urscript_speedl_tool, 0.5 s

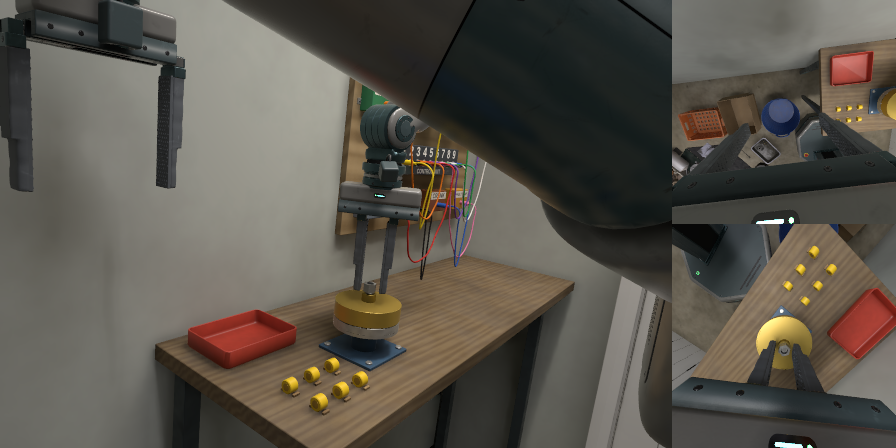R 80 229 740, 0 100 0, -99 0 16, 31. L -229 56 457, 0 100 0, 62 0 78, 128. Base. Camera 349, 2 18 98, 100 -9 0

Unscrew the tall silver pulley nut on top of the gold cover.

speedl(in_tool([0.001, -0.001, 0.000, 0.00, 0.00, -0.78]), a=5) # right
rq_move(255) # right
speedl(in_tool([0.000, 0.000, 0.000, 0.00, 0.00, 0.00]), a=5) # left
rq_move(0) # left
set_base([0.000, 0.000, 0.000])
